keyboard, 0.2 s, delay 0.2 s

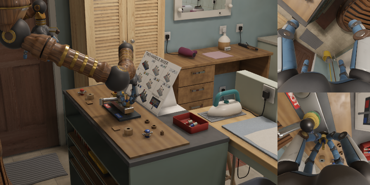R -68 781 1973, 1 100 0, 78 0 -63, 28, tips 0 -25 179, 23 3 178, 9 23 177, -27 3 179. L -577 601 2294, 0 100 0, 43 0 -90, 195, tips 0 110 179, 110 0 179, 0 -110 179, -110 0 179. Base. Camera 884, 0 35 94, 100 1 0

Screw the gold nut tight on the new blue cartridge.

R> d1 r2 z23 thumb 0 -11 1 index 13 0 0 middle -4 13 0 ring -8 -2 0
